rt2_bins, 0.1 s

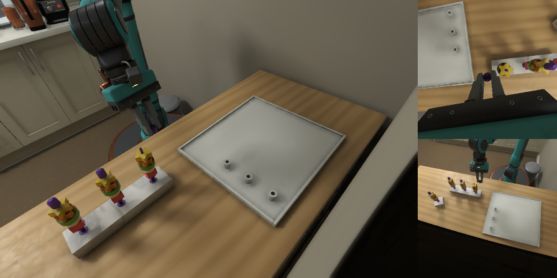R 564 -177 202, 33 6 -94, 19 -98 0, 17. Camera 975 -306 540, -58 42 -70, 63 77 -6

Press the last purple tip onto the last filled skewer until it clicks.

0 130 120 127 128 128 128 255
